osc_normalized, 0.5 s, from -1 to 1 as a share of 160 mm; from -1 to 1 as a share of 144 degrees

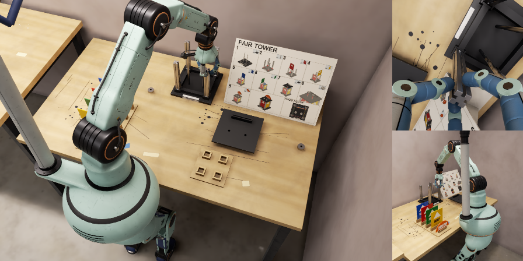R 537 -156 183, 2 -2 -100, 100 -1 2, 17, tips 0 -13 142, 17 5 144, -17 5 145. Base. Camera -452 -474 1252, 53 20 -82, 33 -94 -2

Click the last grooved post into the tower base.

[-0.031, 0.044, 0.232, 0.000, 0.000, 0.000, 0.73, 0.000, -0.014, -0.003, 0.008, 0.010, 0.001, -0.012, 0.012, -0.004, 0.000, 0.000, 0.000]
